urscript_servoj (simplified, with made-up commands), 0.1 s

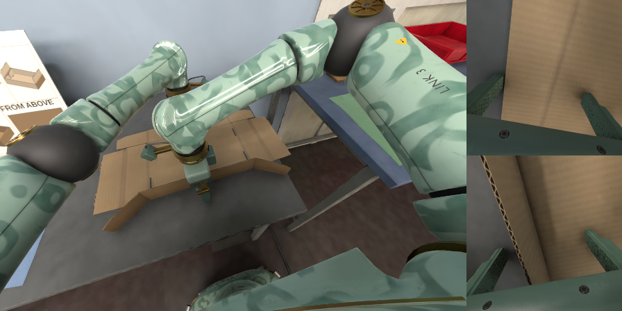R joints 121 11 -107 109 121 -86 28, 445 3 15, 0 0 -100, 100 4 0, 109. L joints 98 -4 -71 44 112 -121 -1, 652 6 16, -6 0 -100, -100 -3 6, 110. Torso joints 140. Base. Head -17 54. Camera 232 -22 399, 56 -17 -81, -29 -96 0
right: servoj([2.1053, 0.1919, -1.8708, 1.9097, 2.1104, -1.4964, 0.4935])
right: rq_move(3)
left: servoj([1.7187, -0.0738, -1.2376, 0.7690, 1.9565, -2.1188, -0.0116])
left: rq_move(0)
set_torso([0.140])
set_base([0.000, 0.000, 0.0000])
set_head([-0.2987, 0.9491])

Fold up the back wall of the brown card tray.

right: servoj([2.0763, 0.1909, -1.8727, 1.8775, 2.1302, -1.4983, 0.4503])
right: rq_move(1)
left: servoj([1.7137, -0.0809, -1.2369, 0.7506, 1.9467, -2.1095, -0.0280])
set_torso([0.139])
